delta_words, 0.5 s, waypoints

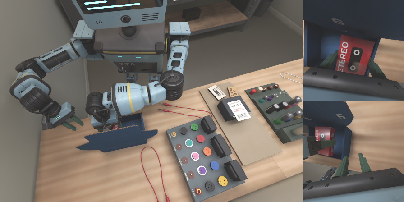R -378 636 241, 37 91 -17, -82 24 -51, 32. L -222 677 234, 4 99 -16, -98 1 -19, 84. Base. Camera 795, -3 86 50, 100 3 0

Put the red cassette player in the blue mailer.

R away 1 L left 1 down 45 near 2 tipaway 1 close 4 B500500500
